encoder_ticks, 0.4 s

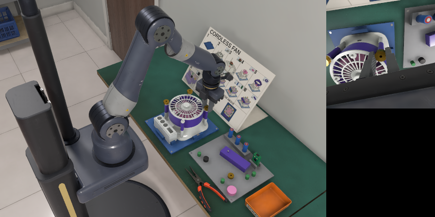R joints 5 35 95 0 51 166, 483 -34 124, 0 0 -100, 16 -99 0, 22. Torso joints 468. Base. Camera -215 -755 1128, 38 58 -72, 84 -55 1
2103,2443,3124,2051,2624,3933,22,468,0,0,2048

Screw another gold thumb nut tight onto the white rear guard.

2103,2444,3123,2051,2625,3933,37,468,0,0,2048
